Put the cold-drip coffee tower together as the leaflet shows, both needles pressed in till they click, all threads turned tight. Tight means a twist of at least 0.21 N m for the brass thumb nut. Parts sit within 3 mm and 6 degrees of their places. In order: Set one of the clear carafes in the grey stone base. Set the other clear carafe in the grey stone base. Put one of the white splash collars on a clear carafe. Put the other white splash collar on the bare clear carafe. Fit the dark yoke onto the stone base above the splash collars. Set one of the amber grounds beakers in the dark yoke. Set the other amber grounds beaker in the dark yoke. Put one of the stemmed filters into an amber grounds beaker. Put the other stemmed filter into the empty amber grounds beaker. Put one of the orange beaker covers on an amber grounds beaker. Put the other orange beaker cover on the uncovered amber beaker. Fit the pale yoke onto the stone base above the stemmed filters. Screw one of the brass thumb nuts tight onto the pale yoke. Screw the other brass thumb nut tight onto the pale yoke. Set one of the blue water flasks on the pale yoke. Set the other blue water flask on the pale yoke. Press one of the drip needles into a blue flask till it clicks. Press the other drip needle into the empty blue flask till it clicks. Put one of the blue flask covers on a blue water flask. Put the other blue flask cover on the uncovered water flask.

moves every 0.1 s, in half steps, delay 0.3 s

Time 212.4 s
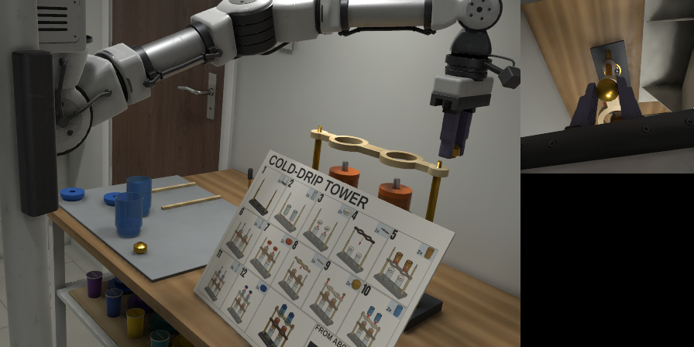C518 R584563474500600500426500433027e496517493

R488510512
R493512507
R498514502
R500514500e501514506
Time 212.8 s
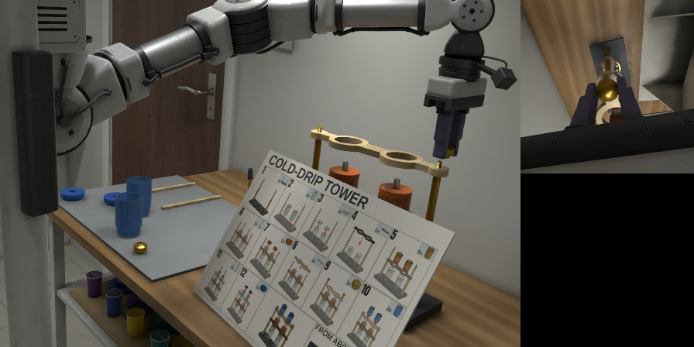C518 R582564476500600500426500433027e494517496

R500512500
R500508502
hold
hold
